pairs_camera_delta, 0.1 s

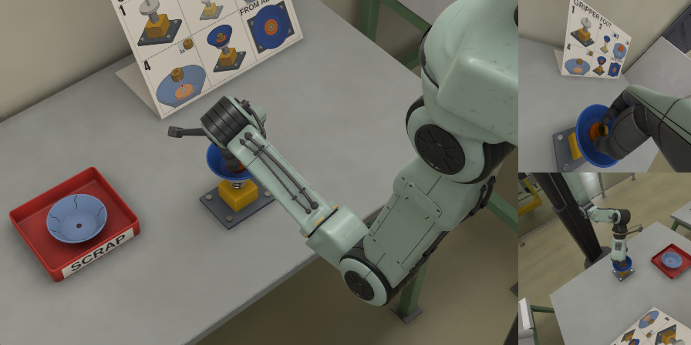R -44 -34 1686, 1 63 77, 21 -76 62, 16, tips 19 32 148, 21 80 150, 8 54 76, -13 51 67. Base. Camera 1442, -1 -62 -78

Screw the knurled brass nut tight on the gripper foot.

position x=-1 y=+0 z=+1 rotation rx=+0.4 ry=-11.1 rz=-13.1 grip=+4 thumb thumb_x=+0 thumb_y=-3 thumb_z=+0 index index_x=+0 index_y=+3 index_z=+0 middle middle_x=+0 middle_y=-1 middle_z=+1 ring ring_x=+0 ring_y=+0 ring_z=+0 | base forward=+0 left=+0 turn_left=+0.0
